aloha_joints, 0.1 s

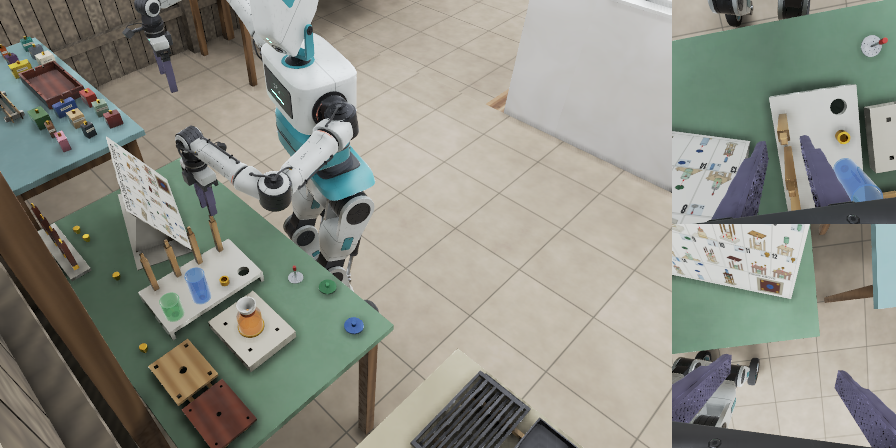R joints -18 129 27 99 127 -89 24, 410 -368 1145, 0 0 -100, 0 -100 0, 128. L joints 82 31 -77 98 84 -100 -101, 462 123 965, 0 1 -100, -23 97 1, 40. Torso joints 385. Base. Camera 642 1389 2112, -31 -63 -72, -89 46 -3
[1.432, 0.537, -1.348, 1.712, 1.470, -1.748, -1.754, 0.31, -0.308, 2.259, 0.478, 1.723, 2.225, -1.548, 0.419, 1.00, 0.385, 0.000, 0.000, 0.000]

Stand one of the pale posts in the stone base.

[1.430, 0.540, -1.346, 1.713, 1.470, -1.745, -1.756, 0.29, -0.309, 2.258, 0.478, 1.723, 2.225, -1.547, 0.418, 1.00, 0.385, 0.000, 0.000, 0.000]
